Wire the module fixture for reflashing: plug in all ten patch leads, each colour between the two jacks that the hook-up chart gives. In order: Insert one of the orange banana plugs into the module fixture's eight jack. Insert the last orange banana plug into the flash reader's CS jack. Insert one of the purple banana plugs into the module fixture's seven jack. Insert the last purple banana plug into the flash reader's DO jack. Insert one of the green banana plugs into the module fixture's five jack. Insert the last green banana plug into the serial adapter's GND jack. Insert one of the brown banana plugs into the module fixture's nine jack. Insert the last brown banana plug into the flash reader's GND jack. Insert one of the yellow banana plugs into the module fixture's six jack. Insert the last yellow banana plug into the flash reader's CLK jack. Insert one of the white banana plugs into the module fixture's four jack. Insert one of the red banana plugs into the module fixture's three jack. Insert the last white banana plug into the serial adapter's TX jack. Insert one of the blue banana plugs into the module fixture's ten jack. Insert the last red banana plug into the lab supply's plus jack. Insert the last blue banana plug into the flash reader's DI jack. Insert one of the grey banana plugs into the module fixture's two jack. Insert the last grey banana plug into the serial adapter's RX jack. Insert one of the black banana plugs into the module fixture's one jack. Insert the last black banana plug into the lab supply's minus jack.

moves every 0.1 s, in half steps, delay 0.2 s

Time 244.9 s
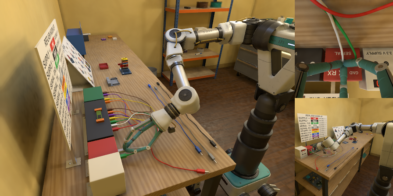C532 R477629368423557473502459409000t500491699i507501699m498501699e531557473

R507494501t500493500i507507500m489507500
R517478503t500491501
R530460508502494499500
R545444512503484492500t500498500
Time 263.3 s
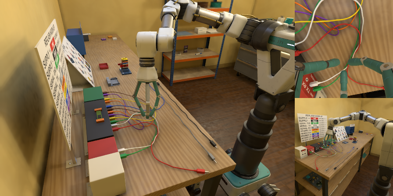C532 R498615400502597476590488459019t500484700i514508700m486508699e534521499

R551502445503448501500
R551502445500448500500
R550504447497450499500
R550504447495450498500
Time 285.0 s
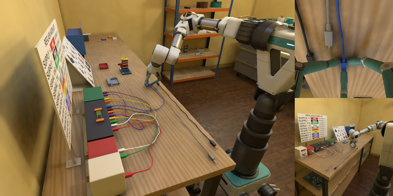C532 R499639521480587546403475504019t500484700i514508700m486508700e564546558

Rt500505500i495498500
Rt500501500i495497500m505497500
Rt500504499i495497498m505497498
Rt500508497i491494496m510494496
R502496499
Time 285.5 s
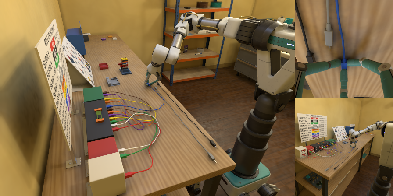C532 R499639521480587546403475504013t500487700i511507700m489507700e564546558

R501476497
R498452492500496500500i492493496m507496497
R493428481501484502500t500508497i490491495
R485414469504470503500i491490495m505497498
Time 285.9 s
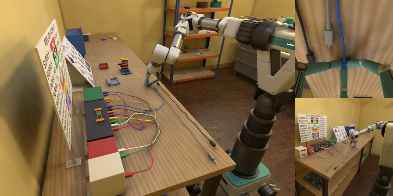C532 R499639521480587546403475504007t500489699i509507700m493504698e564546558

R478418459506458504500
R473428453507452506500m505498498
R468442447507450506500i492490496
R466452443507450506500
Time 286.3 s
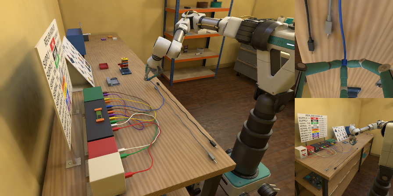C532 R496627517473586544404474491004t500489699i509507699m497502697e566544559

R463462440505450506500e493488494
R459468437505450506500
R457476438505450506500
R456480439503448507500
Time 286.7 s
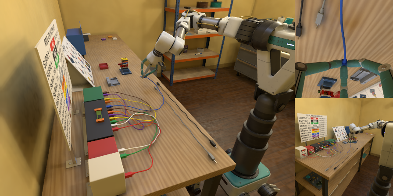C532 R490619508459583537411472464004t500489699i509507699m497502696e565543558

R453486438503448507500
R451490439502448508500
R451496439502450508500i492489495m503499499
R450502442502450510500
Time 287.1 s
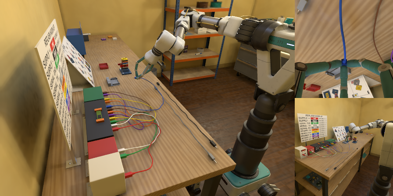C532 R481616497448581526425471440004t500489699i509507699m497502696e564542557

R448506443502448510500
R447510445500448509500e501502502
R446514446500448509500t500509497i490488495m504499499
R445516449500448509500t500510496i489487494m506498498
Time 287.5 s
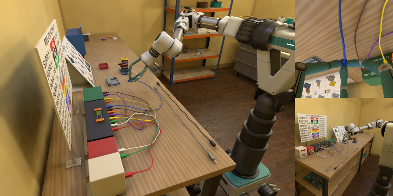C532 R472616487439578511446469422004t500489699i510506699m497502696e562542556

R444520452498448510500t500512496i487486493m507497497e496518497
R443528454497450508500e493524494
R434538454497454508500
R427548453498462505500
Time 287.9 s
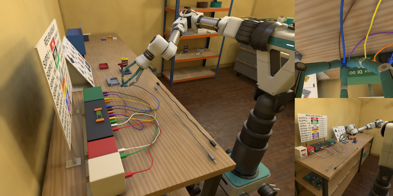C532 R462619477435576493472468410004t500489699i510506699m498502696e561543555

R431550458498474505500
R444544467
R468528480
Rt500510497i490487495m502499500
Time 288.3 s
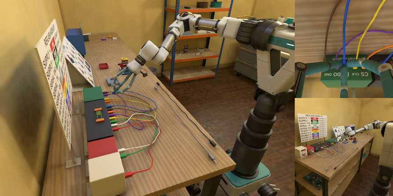C532 R451626469436574478493466406003t500489699i510506699m499502696e556546550

Rt500508497i492489496m499501501
Ri491488495
hold
hold
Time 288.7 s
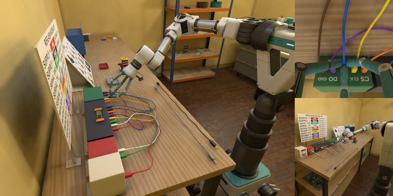C532 R447630467436573476496466406004t500489699i510506699m498502696e553548547

R499496498497500508500
R498498496495502513500
R496498497494502516500
R496498497495502513500
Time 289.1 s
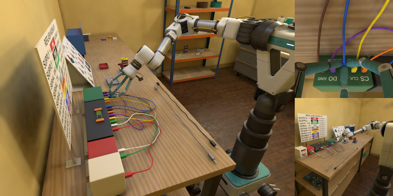C532 R446630466435572476496465406005t500489699i510506699m497502697e553548547

R496498497
R494496496
R493498494
R493496494
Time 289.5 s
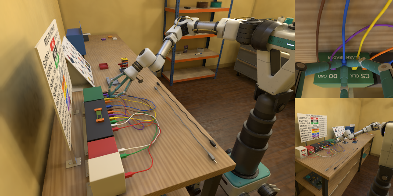C532 R445629466430567475498463407005t500489699i510506699m497502697e554551548

R496496495
hold
R499496498
hold
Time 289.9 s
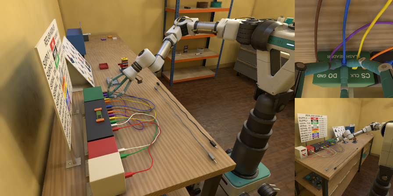C532 R444630465430566475498462407005t500489699i510506699m497502697e554552547

Rt501509497i490489495m500499500
Rt501510497i489488494m502498499
Rt501515494i483484491m509494495
R501498497t501519493i479481489m514491493
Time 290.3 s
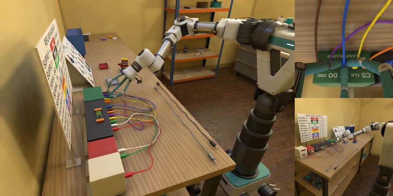C532 R443629466430566475498462407005t500489699i510506699m497502697e554552547

R498498496t501516494i482483490m509494495
R493498494t501514495i484485492m506496498
R488498494t501516494i482483490m508495496
R486498493t501518494i479482489m510494496
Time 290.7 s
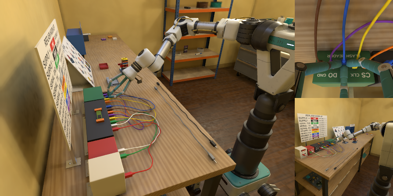C532 R443629465429566474498462407003t500489698i510506699m499501695e554552547

R486498493t501519493i478481488m511493495
Rt501519493
Rt501519493
R496498495t501519493i479482489m510494496
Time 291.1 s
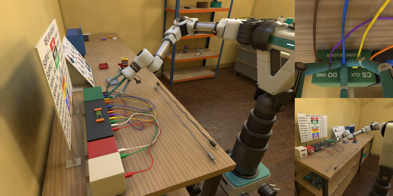C532 R442629465430566475498462407002t500489699i510505699m499500695e553552546

hold
Rt501519493m509494496
R496498497501500502500t501514495i484487492m507496497
R504500498500500504500t500505498i494495497m502499499
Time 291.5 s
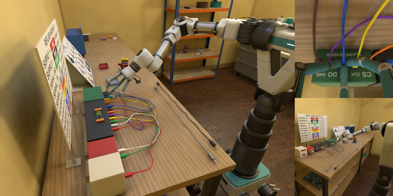C532 R441629465430566475498462407002t500489699i510505699m500500695e552552546

R510500502498500510500t500499500i501500500m499500500
R520502504496500515500t500499500i501501500m499501500
R527504505493502519500t500499500m498501500
R529504504494500516500
R524502504495500513500i501499500
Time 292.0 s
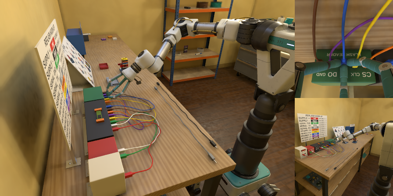C532 R442629465427563474499462408005t500487699i512506699m499500695e554554547

hold
R509498500i502500500m494504502
Rm492505503
R504496498498500501500t500499501i502501501m492504504
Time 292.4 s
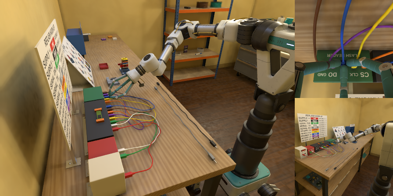C532 R445630466422557473502459409006t500486699i511506699m498501695e557558550

Ri502501501m495503502
Ri502501501
Rm499501501
Rt500506500i496498500m503498501
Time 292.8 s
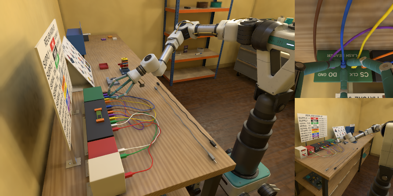C532 R445630466422556473502459409015t500485700i513507699m489507699e558558551

hold
Rt500506500i495498500m505497500
Rt500506500i496498500m505497500
Rt500501500i496498500m505497500
Ri500499500m505497500
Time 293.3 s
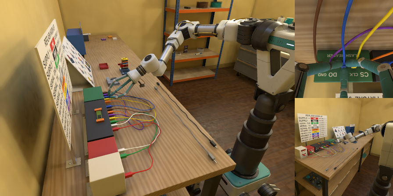C532 R445630466422556473502458409006t500491700i509505700m492505700e558558551

Rm505497499
Rt500503499i498499499m502499499
Rt500507497i492496497m506497497
Rt500509497i490494496m509495496
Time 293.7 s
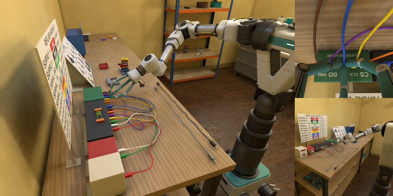C532 R445630466422556473502458409002t500491700i508504700m496502700e558558551

hold
R498496496
R494496496
R490494494
R488492493t500508497i490495496m510494495e489492490
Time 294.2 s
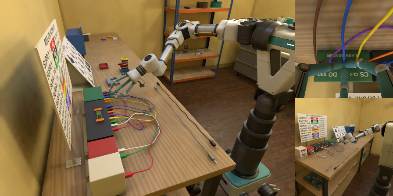C532 R445630466422556473502458409000t500494699i506503699m497502700e558558551

R483490493t500507498i491495497m509495496e488492488
R480488492
R480490490
R479490488
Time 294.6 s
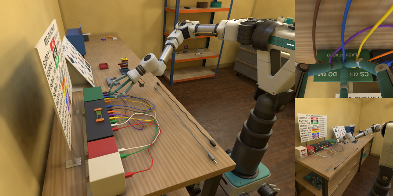C532 R445629466422556473502459409000t500493699i506502699m497502699e557557550

R484492490t500508497i490496496
R481492489
hold
hold
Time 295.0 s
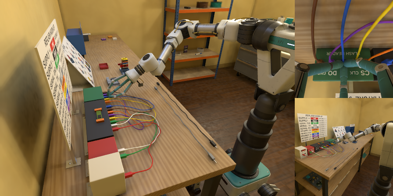C532 R443629465422557473502459409000t500492699i507502699m497501699e556557549

hold
R493492494t500508498i491498497m507497497
R501494497t500501499i498501499m499501499
R505494497t500495500i504505500m491506500
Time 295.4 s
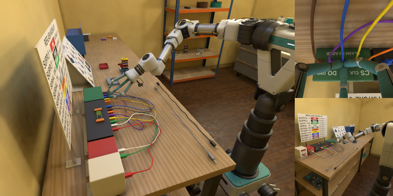C532 R443629465423557473501459409000t500492699i507501699m498501699e555556548

R509490500t500492501i507507501m489507501
R520476504501502502500t500492501i508506501m491505501
R530458512500504500500t500495501i504503501
R547442520501516497500t500499500
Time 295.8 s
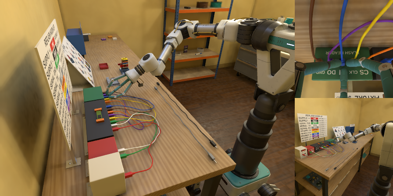C532 R443629465422556473502459409015t500485699i512507699m488507700e556557549

R559440527503530492500
R568448527504540489500t500501500
R568458527503546488500
R567468528502548486500i500499500
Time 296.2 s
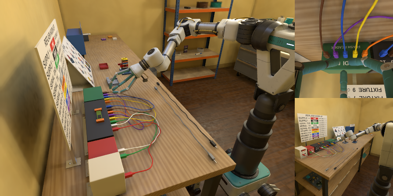C532 R450621469421558481492459409021t500483700i515509700m486508700e559554553

R565474529502550486500e485482487
R565478529502550486500
R566482531500550487500
R566486533499550485500
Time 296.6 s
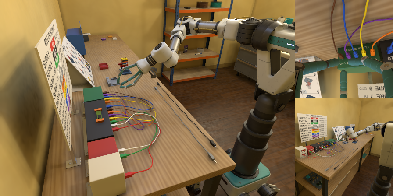C532 R461616475423564501466461414020t500484700i515508700m486508700e559552553

R566488533498550486500
R564490532498550486500
R564494532496550487500
R563496534496550487500
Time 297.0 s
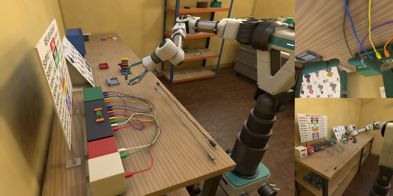C532 R472615481432570520441464427020t500484700i515508700m486508700e556550550

R563498534494550487500e490490489
R563502534494550487500
R561504535492550488500
R561508535492550488500
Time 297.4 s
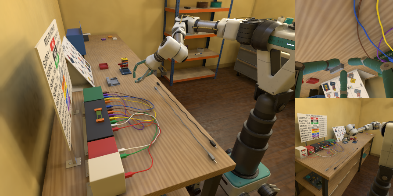C532 R482615488445575535422467448020t500484700i515508700m486508700e554549548

R562510537490550489500
R560514538491550491500
R559516536489550492500
R557520537489550492500
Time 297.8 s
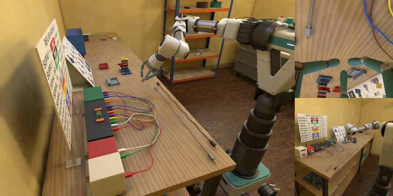C532 R493617495460580544409470473020t500484700i515508700m486508700e554548547

R557526535488548493500
R561542540490544494500e526508527
R563558539491538495500e530510530
R552566531494526496500
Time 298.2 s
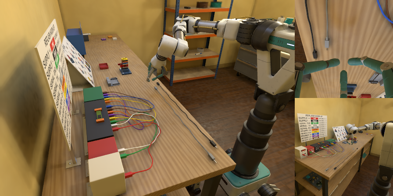C532 R503621501476585548404473500020t500484700i515508700m486508700e556549549

R536560520
R520542508
hold
hold
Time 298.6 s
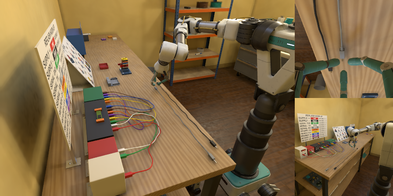C532 R511632506485587548404475515020t500484700i515508700m486508700e559551553

hold
hold
R503508501500498500500
R504518500500494500500
R504524500
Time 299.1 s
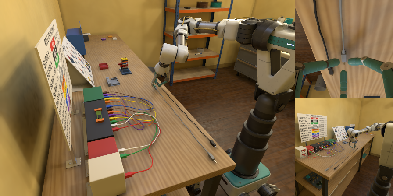C532 R512633506485587548404475515020t500484700i515508700m486508700e560552553

R504526498
R502522499
R502520499
hold
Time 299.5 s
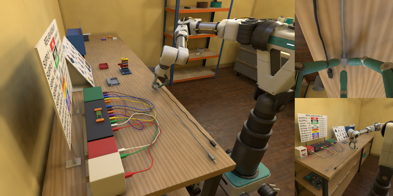C532 R512637506484587547404475513020t500484700i515508700m486508700e560553553

hold
hold
Rt500503500i497499500m503499500
Rt500505500i495498500m505498500
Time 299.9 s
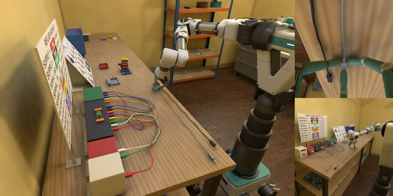C532 R512639506484587547404475513019t500484700i514508700m486508700e560554553

Rt500505500i495497500m505498500
Rt500501500i499499500m505497500
Rt500504498i494496497m506496497
Rt500507497i491494496m510494496
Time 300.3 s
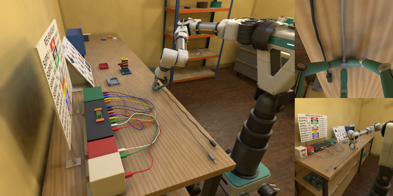C532 R512640506484587547404475513013t500488700i511507700m488507700e560554553

R503496496
R501478493m508496497
R501456484500498500500
R496430460501492502500t500507498i491492496m504498499
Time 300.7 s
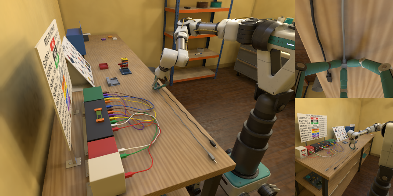C532 R512639506484587547404475512010t500489699i510507699m491505699e560554553

R493416435504482503500t500508497i489490495m501499500e469472473
R490420414505470502500i490490495e458474458
R488432406506460504500
R488446400506454504500i491489495
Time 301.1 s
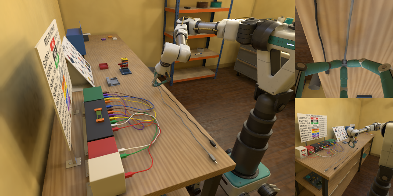C532 R511629500480586547404474507006t500489699i509507699m494503697e557552551

R487456398506452504500
R486464396506452504500
R485470394506452504500t500508497i491488495m501500500
R485476394505452506500e463490447
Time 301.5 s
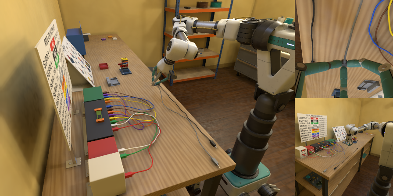C532 R507621484468584543405473482006t500489698i509507699m494503697e550549542

R482478393505452506500e465488446
R481484394503452507500t500509497i491487494m500501500e470490446
R481486394503450507500
R481490394503450507500
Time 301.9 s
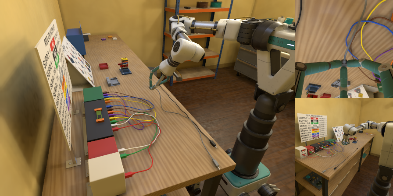C532 R503617466455582535415471457006t500489698i509507699m494503697e543548532

R479492395503450507500
R477496396502452508500
R475498397502452508500e484498461
R473500398502450508500
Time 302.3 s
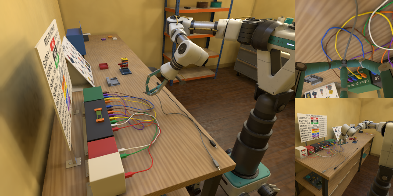C532 R498616449444579523431470435007t500489698i510506699m494504697e538547523

R472502398502450508500
R470506399500450509500
R468510400499450507500t501510496i489487494m500499500
R466514401499450507500
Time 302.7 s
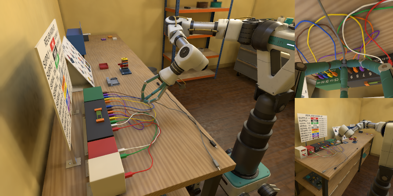C532 R493616431436577508452468418007t500489698i510506699m494504697e535547516

R463518403497452508500t501511496i488486493m501499500e494510478
R455524402497452508500t501512496i487485493m502498500
R451528402497454508500t501512496m503498500
R441540404498464505500t501512496
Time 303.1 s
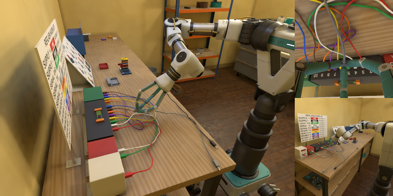C532 R487619414434574490476467409006t500489698i509506699m494504698e534549511

R437546410498476505500t501512496m502499499
R442548430t501512496e490528447
R453540452
R470526474498496501500
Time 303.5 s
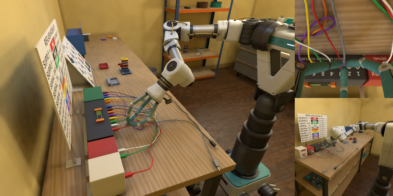C532 R477625398435572477495466406006t500489698i509506699m494503698e532552504

Rt501510497i490487494m500499500
Rt501508498i492489496m499500501
Rt501508498
Rt501510497i490488495
